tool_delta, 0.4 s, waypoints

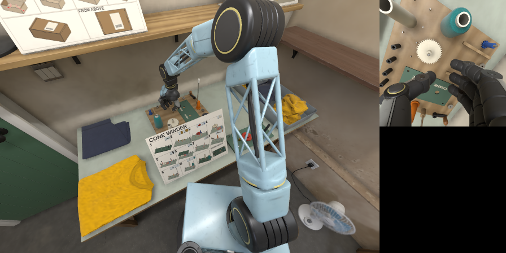R -126 680 664, -10 99 7, -81 -12 58, 26, tips 0 -26 175, 30 24 178, 0 24 178, -30 24 178. Base. Camera 1595, 0 81 59, 100 0 0

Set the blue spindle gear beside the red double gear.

R560646549496500500501t500500500i500501500m500501500r500500500 B500500500
